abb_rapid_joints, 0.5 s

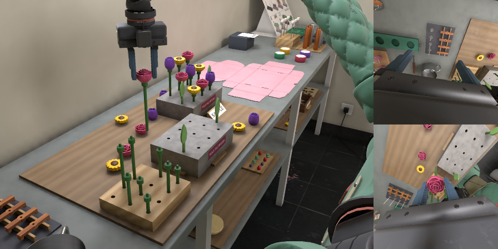R joints 133 26 -108 103 -53 85 -71, 661 11 269, 0 0 -100, -65 -76 0, 39. L joints 130 55 -111 92 112 -102 35, 766 418 280, 0 0 -100, 0 -100 0, 110. Torso joints 470. Camera 102 621 565, 51 -72 -47, -82 -58 0
T_ROB_R: MoveAbsJ [132.9,26.2,-108.0,103.2,-52.5,84.9,-70.5], vmax, fine, tool0;
T_ROB_R: g_MoveTo 39.0;
T_ROB_L: MoveAbsJ [130.2,54.9,-110.9,91.8,112.4,-101.8,35.0], vmax, fine, tool0;
T_ROB_L: g_MoveTo 110.0;
Set_torso [469.6];

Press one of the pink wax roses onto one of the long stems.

T_ROB_R: MoveAbsJ [134.4,38.0,-110.5,108.5,-55.7,88.0,-75.7], vmax, fine, tool0;
T_ROB_R: g_MoveTo 33.2;
T_ROB_L: MoveAbsJ [130.2,55.0,-110.9,91.7,112.4,-101.8,34.9], vmax, fine, tool0;
